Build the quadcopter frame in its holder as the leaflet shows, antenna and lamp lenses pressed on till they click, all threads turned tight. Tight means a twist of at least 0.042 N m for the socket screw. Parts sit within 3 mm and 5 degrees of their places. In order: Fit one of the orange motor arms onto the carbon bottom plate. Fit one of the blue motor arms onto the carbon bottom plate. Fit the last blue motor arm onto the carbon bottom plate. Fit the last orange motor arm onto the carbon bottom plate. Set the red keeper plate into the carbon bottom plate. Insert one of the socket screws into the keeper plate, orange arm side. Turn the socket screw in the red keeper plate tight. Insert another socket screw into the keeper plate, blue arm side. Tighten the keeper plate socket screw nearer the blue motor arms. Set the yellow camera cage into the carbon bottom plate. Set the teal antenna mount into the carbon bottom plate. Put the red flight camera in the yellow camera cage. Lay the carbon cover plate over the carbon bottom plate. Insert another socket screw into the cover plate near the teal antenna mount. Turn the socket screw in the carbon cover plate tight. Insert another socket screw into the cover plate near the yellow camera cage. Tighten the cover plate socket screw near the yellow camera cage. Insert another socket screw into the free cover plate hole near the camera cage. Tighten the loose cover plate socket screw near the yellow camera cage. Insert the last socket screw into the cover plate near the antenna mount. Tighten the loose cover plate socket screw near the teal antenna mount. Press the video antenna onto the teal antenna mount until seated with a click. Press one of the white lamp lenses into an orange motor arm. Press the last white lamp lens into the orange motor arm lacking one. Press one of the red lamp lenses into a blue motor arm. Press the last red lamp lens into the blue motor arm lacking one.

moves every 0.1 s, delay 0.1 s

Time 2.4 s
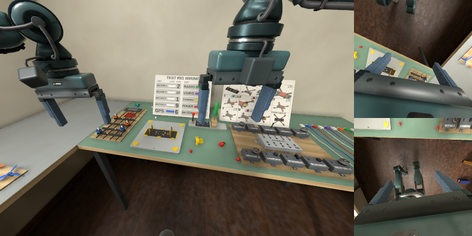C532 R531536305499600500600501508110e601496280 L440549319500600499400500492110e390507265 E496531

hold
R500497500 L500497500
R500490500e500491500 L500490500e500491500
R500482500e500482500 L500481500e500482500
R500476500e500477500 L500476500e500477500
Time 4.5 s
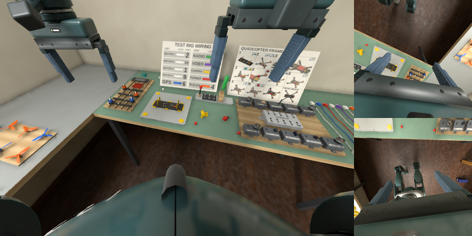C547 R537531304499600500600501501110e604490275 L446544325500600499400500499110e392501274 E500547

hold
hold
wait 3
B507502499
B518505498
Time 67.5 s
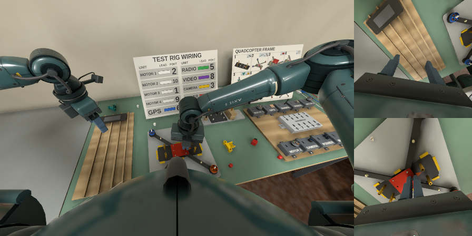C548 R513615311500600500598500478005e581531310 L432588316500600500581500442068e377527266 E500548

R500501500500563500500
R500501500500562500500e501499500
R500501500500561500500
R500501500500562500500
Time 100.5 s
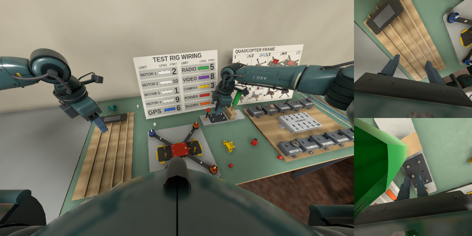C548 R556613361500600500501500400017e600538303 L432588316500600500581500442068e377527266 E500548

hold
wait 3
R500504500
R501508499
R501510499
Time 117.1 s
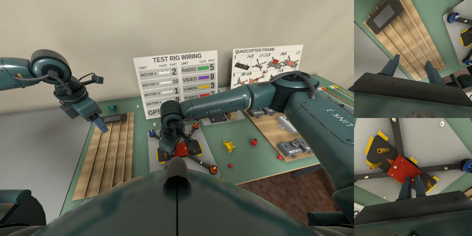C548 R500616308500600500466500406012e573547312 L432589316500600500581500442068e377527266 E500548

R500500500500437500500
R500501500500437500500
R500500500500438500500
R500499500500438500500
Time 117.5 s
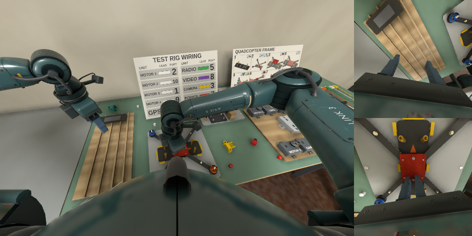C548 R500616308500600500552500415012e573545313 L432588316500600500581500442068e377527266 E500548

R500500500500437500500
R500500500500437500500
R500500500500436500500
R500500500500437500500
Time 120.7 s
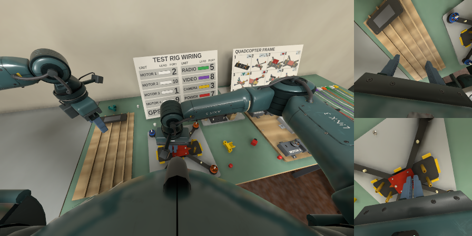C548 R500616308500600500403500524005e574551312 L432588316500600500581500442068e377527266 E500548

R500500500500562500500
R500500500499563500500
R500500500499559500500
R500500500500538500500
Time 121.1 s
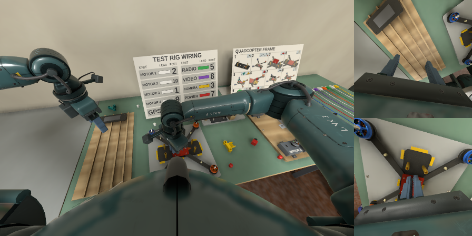C548 R500616308500600500447500585005e574553311 L432588316500600500581500442068e377527266 E500548

R500500501500516500500
hold
hold
R500500500500475500510
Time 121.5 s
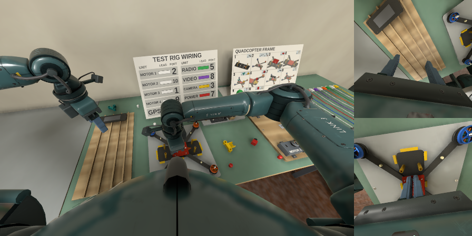C548 R500616308500600500468500595005e575555311 L432588316500600500581500442068e377527266 E500548

R500500500501450500507
R500500500501437500500
R500500500500437500500
R500500500500437500500e498488502
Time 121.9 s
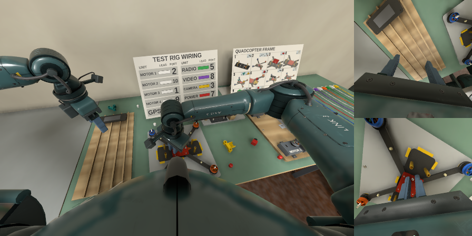C548 R500616308500600500416500554012e575553311 L432588316500600500581500442068e377527266 E500548

R500500500500437500500
R500499500500438500500
R500500500500437500500
R500500500500436500500
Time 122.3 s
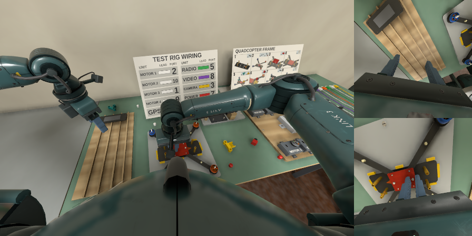C548 R500616308500600500405500469012e574548312 L432588316500600500581500442068e377527266 E500548

R500500500500437500500
R500500500501437500500
R500500500501437500500
R500500500500437500500
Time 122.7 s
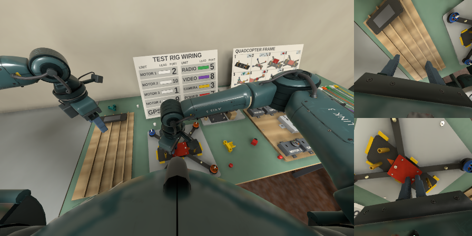C548 R500616308500600501465501406012e573546312 L432588316500600500581500442068e377527266 E500548

R500500500500436500500
R500500500500437500500
R500500500500438500500
R500500500500438500500
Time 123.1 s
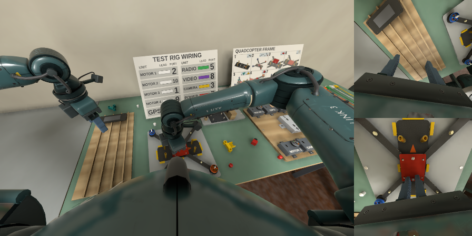C548 R500616308500600500552500414012e573544313 L432588316500600500581500442068e377527266 E500548

R500500500500437500500
R500500500500437500500
R500500500500437500500
R500500500500437500500e497492501
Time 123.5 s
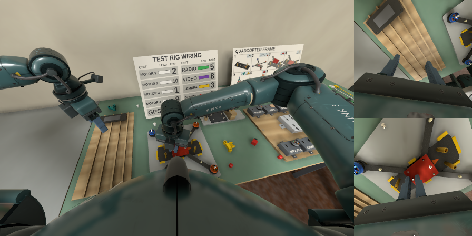C548 R500616308500600500600500498012e573542313 L432588316500600500581500442068e377527266 E500548

R500500500500436500500
R500500500500437500500
R500500500500438500500
R500500500501438500500
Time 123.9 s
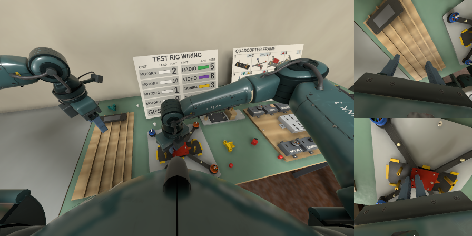C548 R500615308500600500572500569012e572540313 L432588316500600500581500442068e377527266 E500548

R500500500501445500488
R500500500500487500500
R500500500500532500500
R500500500500557500500
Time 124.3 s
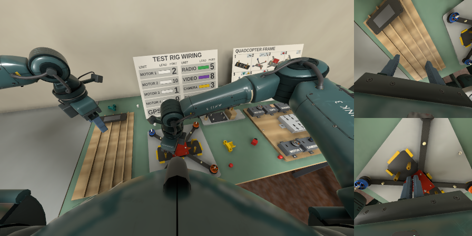C548 R500615308500600500535500594005e572540313 L432588316500600500581500442068e377527266 E500548

R500500500500563500500e500501500
R500500500499563500500
R500500500499563500500
R500500500500564500500
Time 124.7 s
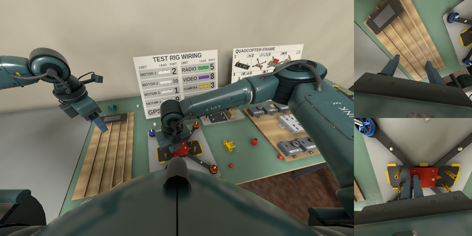C548 R500616308500600500595500532005e572541313 L432588316500600500581500442068e377527266 E500548

R500500500500564500500
R500500500500563500500
R500500500500563500500e501501500
R500500500500563500500
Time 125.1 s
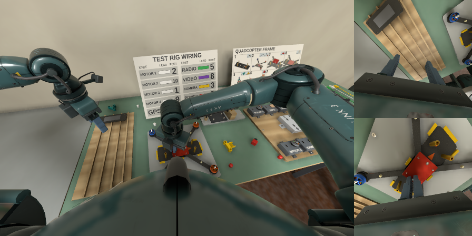C548 R500616308500600500584500446005e572543313 L432588316500600500581500442068e377527266 E500548

R500500500500563500500
R500500500500563500500
R500500500500562500500
R500500500500563500500
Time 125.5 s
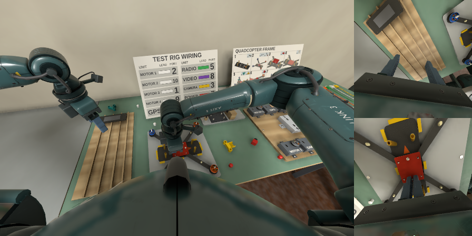C548 R500616308500600500510500401005e573544313 L432588316500600500581500442068e377527266 E500548

R500500500500563500500
R500500500500563500500e501502500
R500500500500564500500
R500500501500563500500
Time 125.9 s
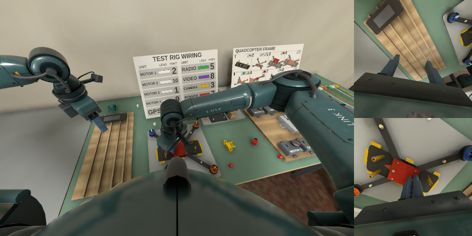C548 R500615308500600500428500430005e573546312 L432587316500600500581500442068e377526266 E500548

R500500501500562500500
R500500501500563500500
R500500501500564500500
R500500501500563500500
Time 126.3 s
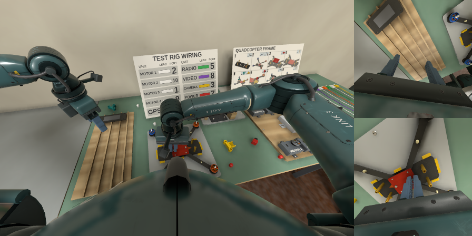C548 R500615308500600500401500512005e574549312 L432587316500600500581500442068e377527266 E500548

R500500501500563500500
R500500501500563500500
R500500501500558500500e501504499
R500500501500538500500
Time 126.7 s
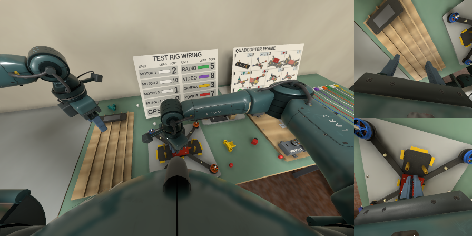C548 R500615308500600500448500585005e574552312 L432587316500600500581500442068e377527266 E500548

hold
hold
R500499500500500500500
hold
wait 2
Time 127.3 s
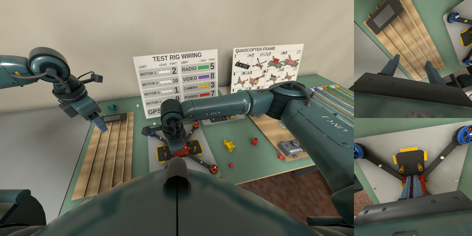C548 R500616308500600500468500595005e574553311 L432587316500600500581500442068e377527266 E500548

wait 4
R500499500500475500510
R500499500500450500507
R500499500500439500500
R500500500500438500500
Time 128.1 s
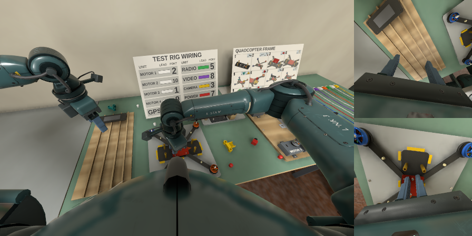C548 R500615308500600500430500572012e574551312 L432587316500600500581500442068e377527266 E500548

R500500500501437500500
R500500500500437500500
R500500500500436500500
R500500500500436500500
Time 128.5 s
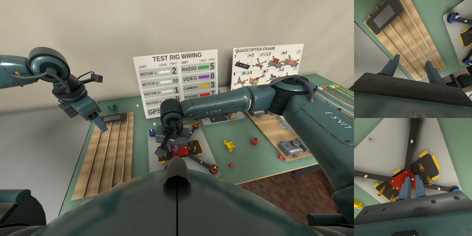C548 R500615308500600500400500502012e574549312 L432587316500600500581500442068e377527266 E500548

R500500500500438500500e499491501
R500500500500438500500
R500500500500437500500
R500500500500437500500
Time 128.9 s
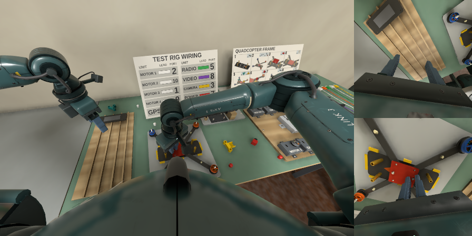C548 R500615308500600500436500423012e573546312 L432588316500600500581500442068e377527266 E500548

R500500500500436500500
R500500500500437500500
R500500500500437500500
R500500500500438500500
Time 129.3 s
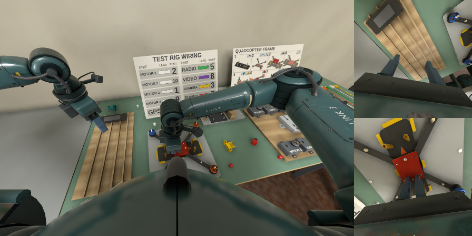C548 R500615308500600500521500402012e573544313 L432588316500600500581500442068e377527266 E500548

R500500500500437500500
R500500500500437500500
R500500500500437500500
R500500500500437500500e498492501
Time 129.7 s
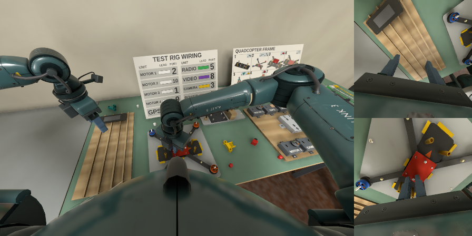C548 R500615308500600500589500455012e573543313 L432588316500600500581500442068e377527266 E500548

R500500500500437500500
R500500500500437500500
R500500500500436500500
R500500500500437500500
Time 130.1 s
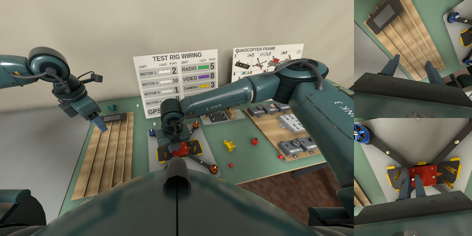C548 R500615308500600500591500541012e572540313 L432587316500600500581500442068e377527266 E500548

R500500500500438500500
R500500500500444500488
R500500500500486500500
R500500500500533500500
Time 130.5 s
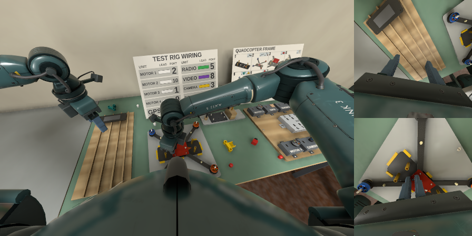C548 R500615308500600500528500596006e572539313 L432587316500600500581500442068e377527266 E500548

R500500500500558500500e500500500
R500500500500563500500
R500500500500562500500
R500500500500562500500
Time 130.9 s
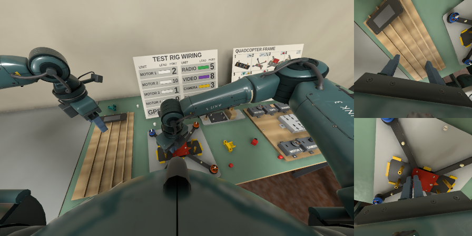C548 R500615308500600500579500561005e572540313 L432588316500600500581500442068e377527266 E500548

R500500500500563500500
R500500500499563500500
R500500500499563500500
R500500500500563500500e501501500
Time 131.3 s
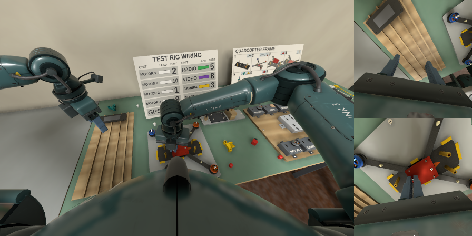C548 R500615308500600500597500477005e572542313 L432588316500600500581500442068e377527266 E500548

R500500500500563500500
R499500500500562500500
R499500500500563500500
R499500500500563500500
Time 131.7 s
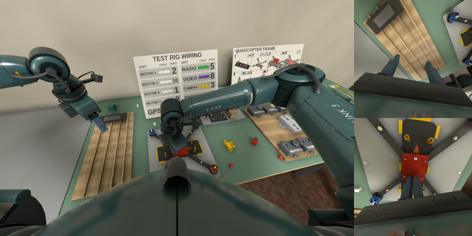C548 R500615308500600500532500405005e573544313 L432587316500600500581500442068e377527266 E500548

R499500500500562500500
R499500500500563500500
R499500501500563500500
R499500501501562500500e501502500
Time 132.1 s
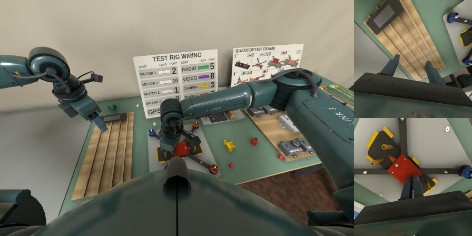C548 R500615308500600500455500410005e573546312 L432587316500600500581500442068e377527266 E500548

R499500501501563500500
R500500501500563500500
R500500501500563501500
R500500501500563500500
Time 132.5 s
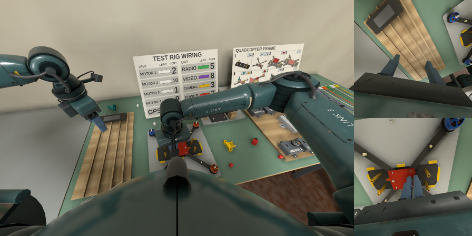C548 R500615308500600500402500478005e574548312 L432587316500600500581500442068e377527266 E500548

R500500501500564500500
R500500501500563500500
R500500501500562500500
R500500501500559500500e500504499
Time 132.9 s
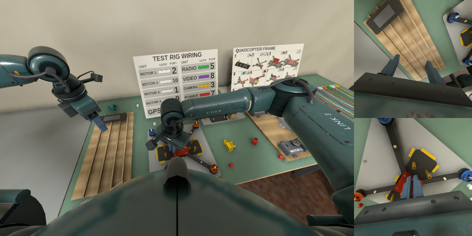C548 R500615308500600500429500571005e575552311 L432587316500600500581500442068e377527266 E500548

R500500501500538500500
R500500501500516500500
hold
hold
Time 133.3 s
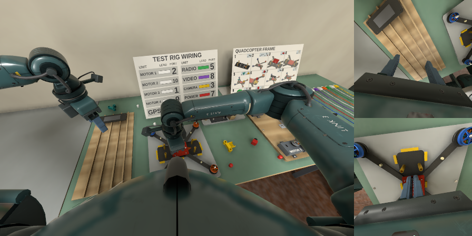C548 R500615308500600500467500595005e575553311 L432588316500600500581500442068e377527266 E500548

R500500501500475499510
R500500501501450499507
R500500500501438500500
R500500499500436500500
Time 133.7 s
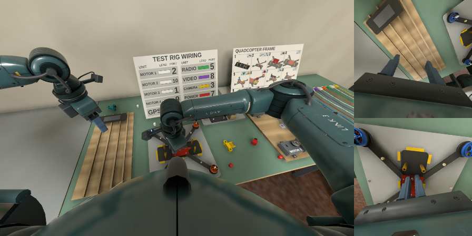C548 R500615308500600500430500572012e574551312 L432588316500600500581500442068e377527266 E500548

R500500500500437500500
R500500500500437500500
R500500500500437500500
R500500500500437500500
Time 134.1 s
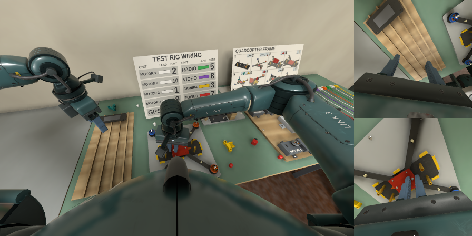C548 R500615308500600500400500501012e574549312 L432588316500600500581500442068e377527266 E500548

R500500500500437500500
R500500500500437500500
R500500500500438500500e499491501
R500500500500437500500
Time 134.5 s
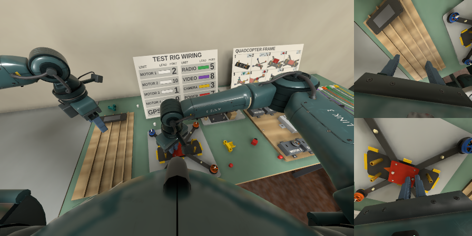C548 R500615308500600500436500423012e573547312 L432588316500600500581500442068e377527266 E500548

R500500500500436500500
R500500500500436500500
R500500500500437500500
R500500499500437500500
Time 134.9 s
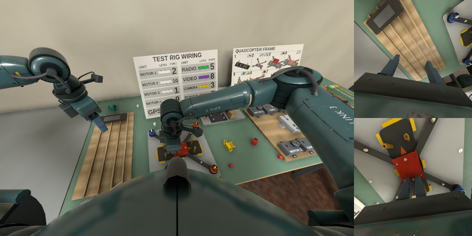C548 R500616308500600500521500402012e573544313 L432588316500600500581500442068e377527266 E500548

R500500500500437500500
R500500500500437500500
R500500500500437500500
R500500500500437500500
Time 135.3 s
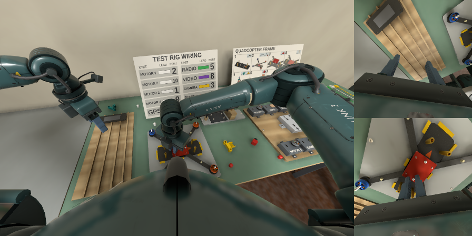C548 R500615308500600500589500455012e572543313 L432588316500600500581500442068e377527266 E500548

R500500500500437500500e499492501
R500500500500436500500
R500500500500437500500
R501500500500437500500
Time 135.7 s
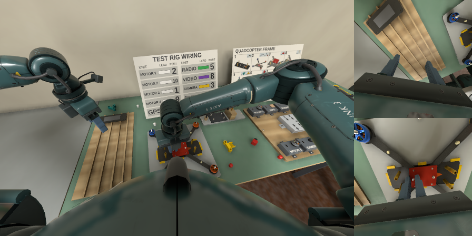C548 R500616308500600500591500542012e572540313 L432588316500600500581500442068e377527266 E500548

R501500500500437500500
R500500500500445500488
R500500500500488500500
R500500500500532500500
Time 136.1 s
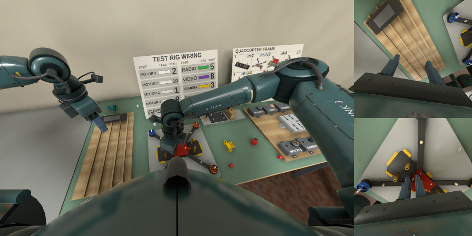C548 R500616308500600500528500596008e572539313 L432588316500600500581500442068e377527266 E500548

R500500500500558500500
R500500500500563500500e500501500
R500500500500562500500
R500500500500563500500
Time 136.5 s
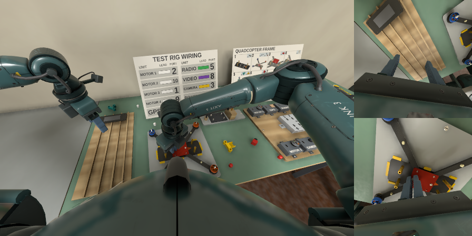C548 R500616308500600500579500562005e572541313 L432588316500600500581500442068e377527266 E500548

R500500500500562500500
R500500500500563500500
R500500500500563500500
R500500500500562501500e501501500
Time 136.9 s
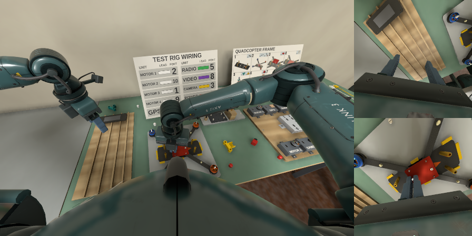C548 R500616308500600500597500477005e572542313 L432588316500600500581500442068e377527266 E500548

R500500500500563501500
R500500500500563500500
R500500500499563500500
R500500500500563500500
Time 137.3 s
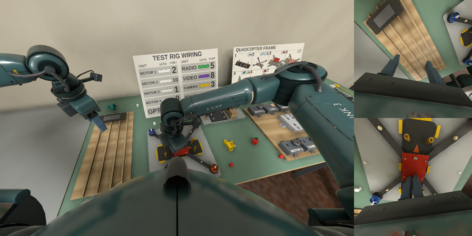C548 R500614308500600500543500410005e573542313 L432586316500600500581500442068e377526266 E500548

R500500500500562500500
R500500500500563500500
R500500500500563500500
R500500500500563500500
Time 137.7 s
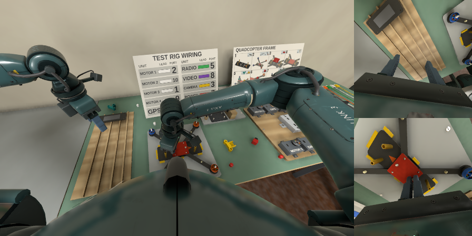C548 R500615308500600500456500410005e573545312 L432586316500600500581500442068e377526266 E500548

R500500500500563500500
R500500500500560500500e501504499
R500500500500547500500
R500500500500491500500
